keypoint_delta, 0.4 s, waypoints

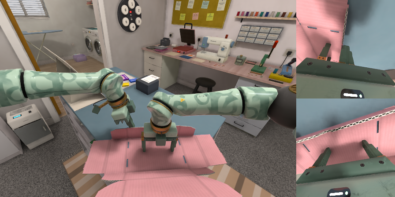R 48 442 299, 1 100 0, 100 -1 2, 99. L -61 389 366, 30 95 1, 0 -1 100, 0. Base. Head 0 35. Camera 1307, 1 57 82, 100 -2 0

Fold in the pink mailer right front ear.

R498511500505503495505498507 L494502520499501502501500502 B500500500
